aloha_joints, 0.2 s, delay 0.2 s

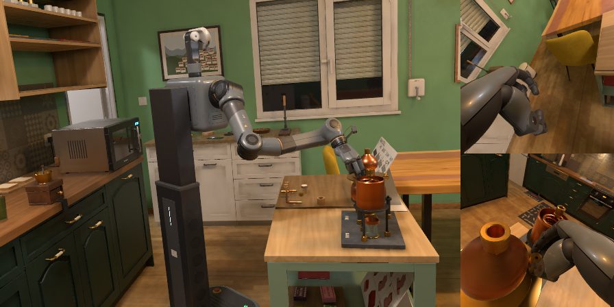R joints -23 39 26 100 5 -89 112, 279 -718 1004, 24 -18 -95, -59 -80 0, 18, tips 15 28 123, 25 63 125, 6 63 125, -14 43 56. L joints 10 37 10 126 39 -97 13, 521 351 1167, 0 0 -100, -100 9 0, 17, tips 17 -23 108, 26 -69 109, 6 -44 75, -13 -40 67. Torso joints 811. Base. Camera -1165 -1654 1464, 63 75 -20, 75 -65 -8
[0.179, 0.654, 0.170, 2.199, 0.686, -1.692, 0.232, 0.17, 0.017, -0.023, 0.108, 0.026, -0.069, 0.109, 0.006, -0.044, 0.075, -0.013, -0.040, 0.067, -0.400, 0.681, 0.452, 1.742, 0.081, -1.550, 1.956, 0.19, 0.015, 0.028, 0.123, 0.025, 0.063, 0.125, 0.006, 0.063, 0.125, -0.014, 0.043, 0.056, 0.811, 0.000, 0.000, 0.000]

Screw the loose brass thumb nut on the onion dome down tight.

[0.178, 0.654, 0.171, 2.202, 0.686, -1.693, 0.232, 0.18, 0.017, -0.023, 0.108, 0.026, -0.069, 0.109, 0.006, -0.044, 0.075, -0.013, -0.040, 0.066, -0.568, 0.701, 0.504, 1.824, 0.222, -1.277, 1.686, 0.29, 0.016, 0.023, 0.123, 0.026, 0.071, 0.125, 0.006, 0.071, 0.124, -0.014, 0.041, 0.060, 0.811, 0.000, 0.000, 0.000]
